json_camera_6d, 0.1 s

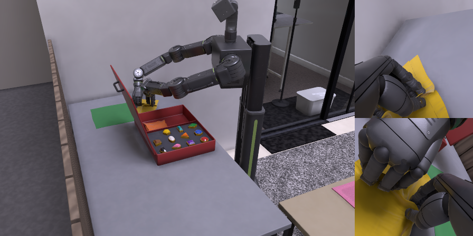R -247 -93 2023, 2 87 48, -2 48 -87, 0, tips 14 36 102, 17 47 105, 4 47 105, -11 43 102, -23 44 92. L -163 -92 2016, 2 86 52, -2 52 -86, 0, tips 13 -25 104, 20 -37 104, 4 -38 105, -11 -39 103, -23 -40 92. Base. Camera 951, -2 -86 -51
{"right": {"position": [-0.247, -0.093, 2.023], "rotation": [1.000, -0.003, -0.027, -0.022, 0.485, -0.874], "gripper": 0.000, "thumb": [0.014, 0.036, 0.102], "index": [0.017, 0.047, 0.105], "middle": [0.004, 0.047, 0.105], "ring": [-0.011, 0.043, 0.102], "little": [-0.023, 0.044, 0.092]}, "left": {"position": [-0.163, -0.092, 2.016], "rotation": [1.000, -0.003, -0.025, -0.019, 0.515, -0.857], "gripper": 0.000, "thumb": [0.013, -0.025, 0.104], "index": [0.020, -0.037, 0.104], "middle": [0.004, -0.038, 0.105], "ring": [-0.011, -0.039, 0.103], "little": [-0.023, -0.040, 0.092]}, "base": [0.000, 0.000, 0.000]}

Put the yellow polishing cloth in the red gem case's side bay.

{"right": {"position": [-0.247, -0.096, 2.022], "rotation": [1.000, -0.004, -0.027, -0.022, 0.487, -0.873], "gripper": 0.000, "thumb": [0.015, 0.048, 0.097], "index": [0.017, 0.039, 0.102], "middle": [0.004, 0.042, 0.103], "ring": [-0.011, 0.043, 0.102], "little": [-0.023, 0.044, 0.092]}, "left": {"position": [-0.164, -0.094, 2.014], "rotation": [1.000, -0.006, -0.025, -0.019, 0.514, -0.858], "gripper": 0.000, "thumb": [0.014, -0.042, 0.098], "index": [0.016, -0.030, 0.100], "middle": [0.004, -0.033, 0.103], "ring": [-0.011, -0.038, 0.102], "little": [-0.023, -0.039, 0.092]}, "base": [0.000, 0.000, 0.000]}
